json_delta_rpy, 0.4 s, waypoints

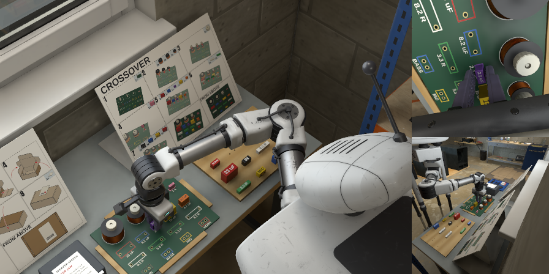R 615 134 796, 0 0 -100, 99 11 0, 19. Base. Camera -130 546 2180, 50 -39 -77, -61 -79 0

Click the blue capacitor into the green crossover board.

{"arm": {"position": {"x": -1.2, "y": -10.9, "z": 26.7}, "grip": 0.22}}
